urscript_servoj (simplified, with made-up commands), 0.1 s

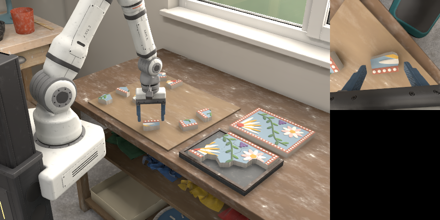R joints 22 31 133 -1 16 126, 409 -139 54, 0 0 -100, -55 84 0, 80. Torso joints 527. Base. Camera -742 -825 873, 76 41 -51, 48 -88 1
servoj([0.3775, 0.5335, 2.3257, -0.0166, 0.2816, 2.2027])
rq_move(70)
set_torso([0.527])
set_base([0.000, 0.000, 0.0000])

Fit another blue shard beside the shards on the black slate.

servoj([0.3788, 0.5342, 2.3238, -0.0083, 0.2830, 2.1901])
set_base([0.000, 0.000, -0.0002])
